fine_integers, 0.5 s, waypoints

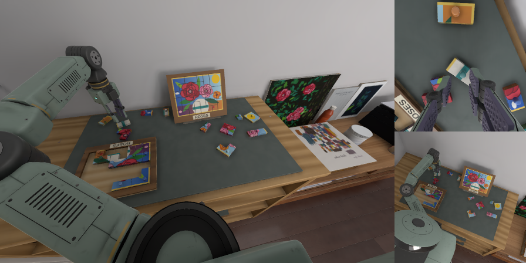R 765 245 70, 0 0 -100, 85 -53 0, 28. Base. Camera 234 -16 466, 67 -14 -73, -20 -98 0
76484,24502,6974,-27478,-15209,81,2793,0,0,0

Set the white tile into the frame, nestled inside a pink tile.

76971,24469,6785,-27455,-15309,-31,2792,-20,-8,2
